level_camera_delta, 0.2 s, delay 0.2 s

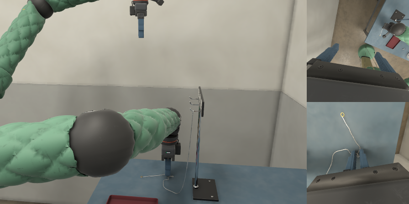R 57 536 872, 0 100 0, 7 0 100, 12. L -53 44 1145, 0 100 0, 6 0 -100, 110. Camera 558, 0 29 96, 100 0 0

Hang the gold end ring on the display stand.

R441491498501489500500 L499499500500500500500
